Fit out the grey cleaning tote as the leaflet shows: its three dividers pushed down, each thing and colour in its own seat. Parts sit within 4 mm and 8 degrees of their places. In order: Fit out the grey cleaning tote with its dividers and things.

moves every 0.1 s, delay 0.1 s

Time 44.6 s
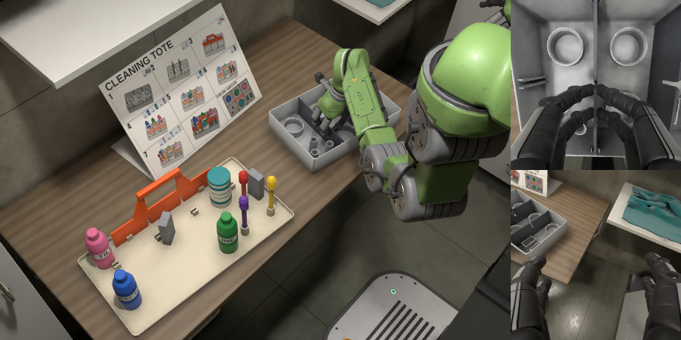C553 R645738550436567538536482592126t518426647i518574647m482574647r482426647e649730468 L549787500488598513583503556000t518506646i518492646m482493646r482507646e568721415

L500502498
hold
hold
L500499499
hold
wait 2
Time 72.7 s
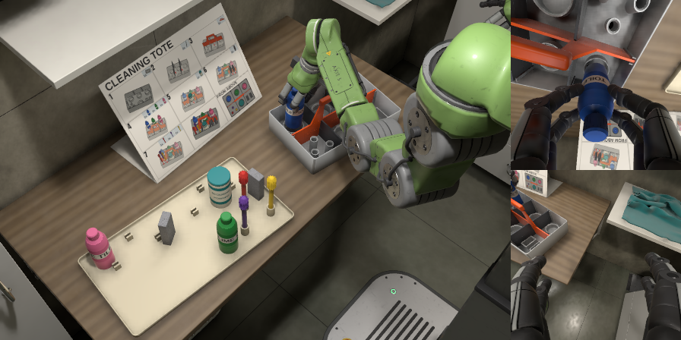C553 R645738550436567538536482592126t518426647i518574647m482574647r482426647e648729467 L528771509481597515436500423029t519522647i518477647m482478646r482522646e561716425

L500502499
L500503499
L500503498
L500503498
L500504498
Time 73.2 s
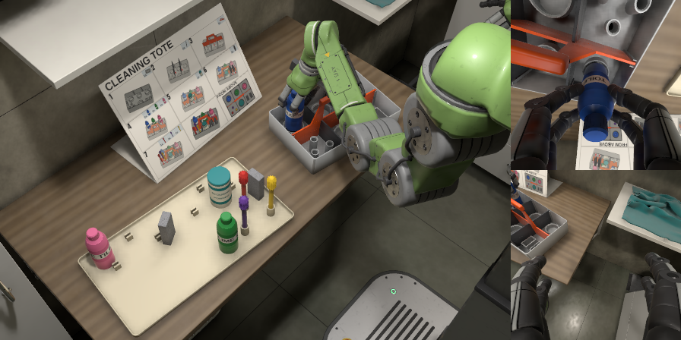C553 R645738550436567538536482592126t518426647i518574647m482574647r482426647e648729467 L527773509482597515436500423029t519522647i518477647m482478646r482522646e561716425

L500504499
L500503499
L500503499t499483493i501525490m501524491r501476490
L500504498
L500504498
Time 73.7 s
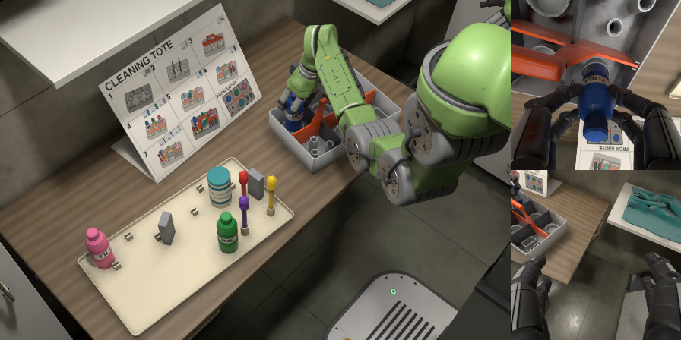C553 R645738550436567538536482592126t518426647i518574647m482574647r482426647e648729467 L527776509482597515436500423029t519522646i518477647m482477646r482522646e561717425

L501504498i501525490m501524491r501477491
L501503499
L500503499
hold
hold
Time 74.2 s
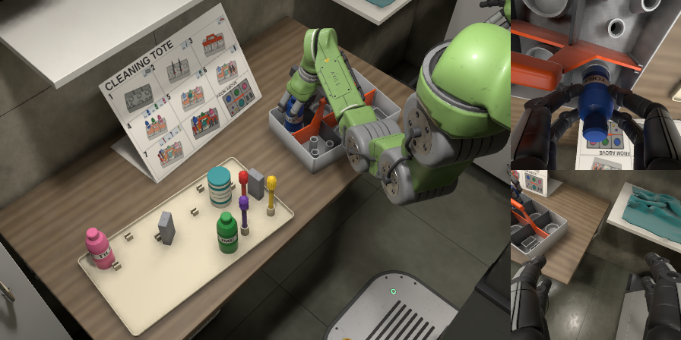C553 R645738550436567538536482592126t518426647i518574647m482574647r482426647e648729467 L527778509482597515436500423029t519522646i518477647m482477646r482522646e561717425

hold
hold
hold
L500500497
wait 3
Lt500487496i501520494m501518494r501482494
Lt500496498i500507498m500506498r500494498
Lt500501500i500499500m500499500r500501500
Lt500501500i500499500m500499500r500501500
Lt500501500i500499500m500499500r500501500
